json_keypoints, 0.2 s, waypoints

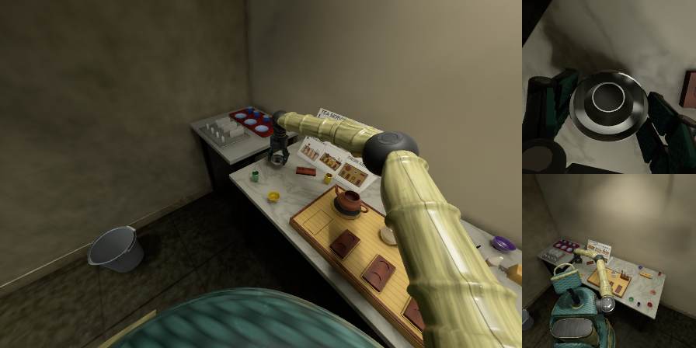R 879 237 67, 1 0 -100, -9 -100 0, 75. Base. Camera 128 32 654, 69 28 -67, 38 -93 0
{"arm": {"points": [877.7, 236.7, 187.1, 883.2, 284.0, 67.2, 874.9, 189.5, 67.1]}, "base": [0.0, 0.0, 0.000]}

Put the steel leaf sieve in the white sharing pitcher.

{"arm": {"points": [856.8, 192.0, 213.4, 861.1, 234.5, 93.5, 853.6, 149.7, 93.4]}}
